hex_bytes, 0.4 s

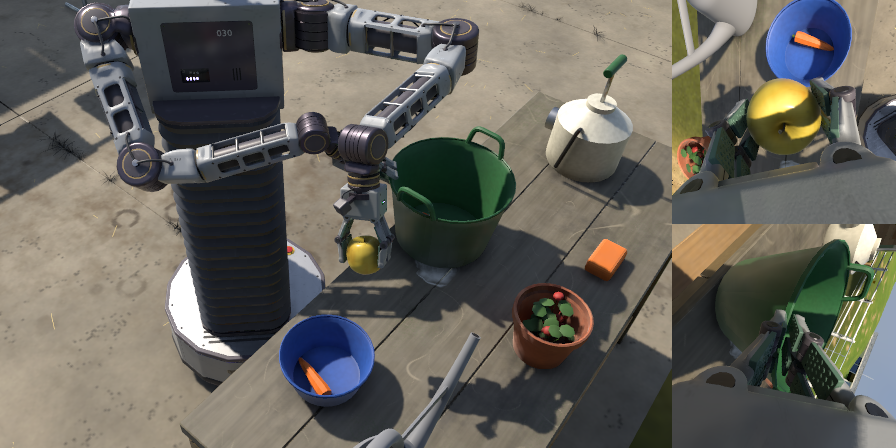R 147 1057 1202, 80 59 12, 60 -80 -7, 7. L 75 999 876, 4 90 -43, -93 20 32, 70. Camera 1271, 1 72 69, 100 -2 0

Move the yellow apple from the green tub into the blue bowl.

800800800800800800FEF9CA98FBE88318B886B6C9
